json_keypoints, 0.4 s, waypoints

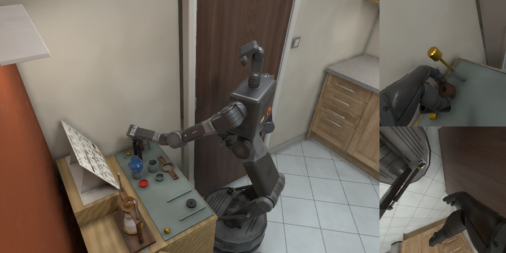R 92 -197 717, -81 -41 -42, 54 -26 -80, 96, tips 15 -12 123, 21 106 124, 4 106 125, -13 107 122, -28 104 102. L 611 268 840, 0 0 -100, -59 80 0, 39, tips 15 -20 124, 24 -73 126, 6 -74 125, -9 -40 58, -21 -40 53. Base. Camera -422 1314 2055, 42 -68 -59, -85 -53 0
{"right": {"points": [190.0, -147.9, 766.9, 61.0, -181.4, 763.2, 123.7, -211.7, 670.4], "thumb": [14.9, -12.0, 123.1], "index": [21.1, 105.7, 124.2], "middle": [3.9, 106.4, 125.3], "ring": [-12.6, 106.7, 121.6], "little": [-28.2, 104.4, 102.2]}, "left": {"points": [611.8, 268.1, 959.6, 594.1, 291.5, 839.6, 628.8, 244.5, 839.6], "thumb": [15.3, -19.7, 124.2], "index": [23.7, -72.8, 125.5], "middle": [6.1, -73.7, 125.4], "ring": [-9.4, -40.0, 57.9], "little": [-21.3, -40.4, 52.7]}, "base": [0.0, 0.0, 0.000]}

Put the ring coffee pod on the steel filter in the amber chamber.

{"right": {"points": [189.7, -147.9, 767.0, 60.8, -181.4, 763.2, 123.6, -211.6, 670.5]}, "left": {"points": [611.0, 268.6, 1050.8, 597.5, 286.0, 930.8, 623.6, 250.6, 930.8], "thumb": [15.6, -31.6, 122.1], "index": [22.9, -67.3, 124.3], "middle": [6.1, -68.4, 123.7], "ring": [-9.9, -40.5, 57.3], "little": [-21.3, -41.3, 50.8]}}
